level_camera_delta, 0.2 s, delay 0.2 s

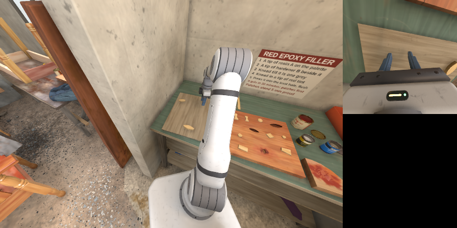R 235 558 650, 0 100 -1, -8 -1 -100, 44. Base. Camera 627, 0 73 68, 100 0 0

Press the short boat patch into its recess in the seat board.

R398503551501491501497 B500500500
